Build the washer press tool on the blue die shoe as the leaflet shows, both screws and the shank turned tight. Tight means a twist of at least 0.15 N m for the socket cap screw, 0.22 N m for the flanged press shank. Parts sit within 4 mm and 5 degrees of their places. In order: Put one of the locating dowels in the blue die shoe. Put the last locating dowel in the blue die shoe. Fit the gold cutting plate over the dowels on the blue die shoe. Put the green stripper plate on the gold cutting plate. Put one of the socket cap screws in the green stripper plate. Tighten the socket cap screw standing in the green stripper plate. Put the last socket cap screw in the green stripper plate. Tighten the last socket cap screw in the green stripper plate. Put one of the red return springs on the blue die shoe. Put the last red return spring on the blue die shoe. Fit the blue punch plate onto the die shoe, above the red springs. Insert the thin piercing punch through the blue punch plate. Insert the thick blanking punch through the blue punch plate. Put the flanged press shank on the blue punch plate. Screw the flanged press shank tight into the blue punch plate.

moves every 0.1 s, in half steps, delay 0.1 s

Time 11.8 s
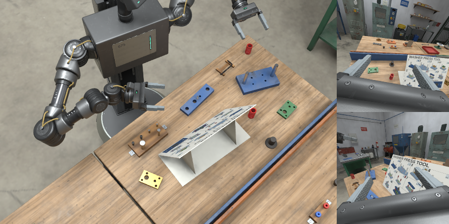C561 R503848459600507499500484401110e384860422 L602825527544529415411501455110e546787642

hold
R500496500 L500496500
R500490500e500490500 L500490500e500490500
R500480500e500480500 L500480500e500478500
R500468500e500470500 L500468500e503468500
R500458500e500460500 L500460500e500460500
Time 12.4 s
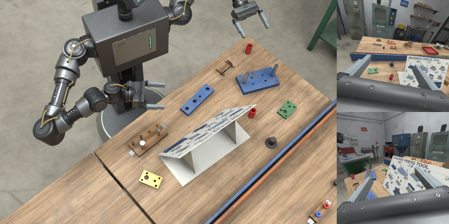C561 R503845459600507499500484401110e384858422 L602822527544529415411501455110e546785642

R498450501e502448499 L500450500e494454499
R498450501e500446497 L498450501e492456499
R500454500e500452500 L498452501e496458501
R500458500e500458500 L500458500e501458502
R500460500e500460500 L500460500e503458500
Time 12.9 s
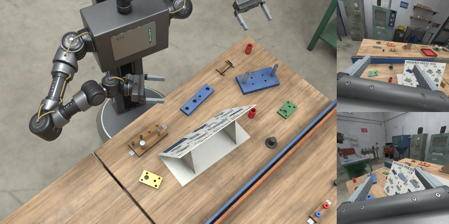C561 R503833459600507499500484401110e385845421 L601809527544529415411501454110e545774642

R500458500e500458500 L500458500e500456500
R500456500e500456500 L500456500e500456500
R500456500e500456500 L500454500e500456500
R500458500e500458500 L500458500e503458500
R500458500e500458500 L500458500e501458502
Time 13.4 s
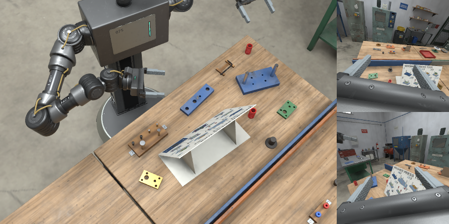C561 R503821459600507499500484401110e385834421 L602797527544529415411501455110e545762642

R500456500e500456500 L500456500e500456500
R500456500e500456500 L500456500e500456500
R498456501e500456500 L500456500e500456500
R498456501e500458500 L497458500e500458500
R500458500e500460500 L500460500e500458500
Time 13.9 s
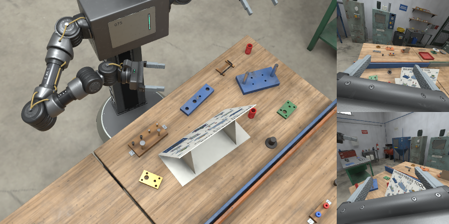C561 R503810459600507499500484401110e385822421 L602786527544529415411501455110e545751642

R500460500e500460500 L500460500e500460500
R500462500e498462501 L500460500e501462502
R500458500e500458500 L500458500e500460500
R500460500e500462500 L500460500e500460500
R500462500e500464500 L500462500e503462500
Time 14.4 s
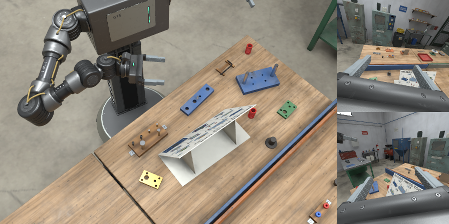C561 R503799459600507499500484401110e384811421 L602775527544529415411501455110e545740642

R500470500e497472502 L500468500e507464503
R500478500e497482502 L500478500e508472501
L500490500e503484500
Le500496500
hold
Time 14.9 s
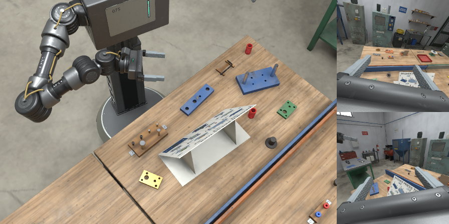C561 R503793459600507499500484401110e384805422 L602770527544529415411501455110e546732642

hold
B498500502
B488500510
B474499522
L495496513 B465499530
B467499527
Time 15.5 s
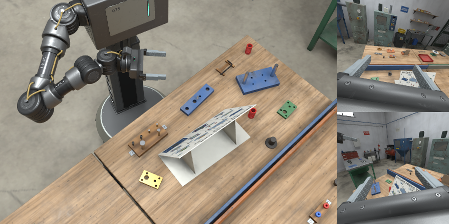C561 R505794463600507502503485401110e386805424 L601770534546530417412501452110e541732650

B479500517
L501500490
L512506468
hold
hold
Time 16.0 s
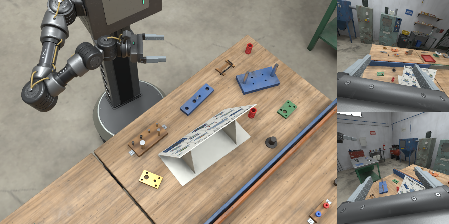C561 R504793478600507507508484402110e389805429 L596769555551529419415501447110e531732663

hold
hold
hold
hold
hold
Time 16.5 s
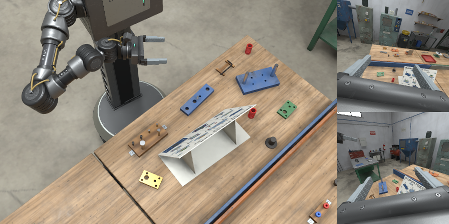C561 R503793479600507507508483402110e389805429 L596769555551528419415501447110e531732663

R502502492
B500500499
B502500490
B505500473
Re489468497 L500500496 B508500456
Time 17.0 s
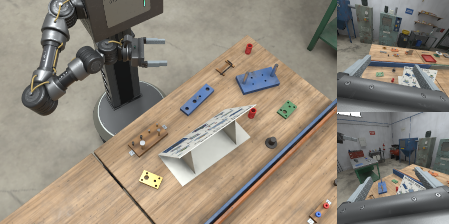C561 R503793476600507506507484402110e388805429 L596769552550529419415501448110e532732662

Re483454496 L502502485 B510499444
R498504487 B512499440
Re493484500 B512499443
B509500454
Re504506502 B506500469
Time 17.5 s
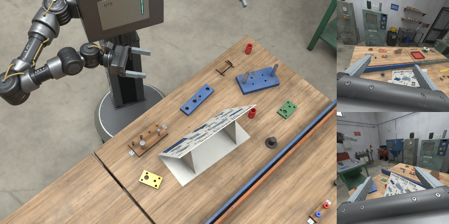C561 R486794460599507486488484402110e361798439 L592770516533529410406501466110e551732637

Re508524500 B502500488
R504498507e520552497 L503500508
hold
hold
hold
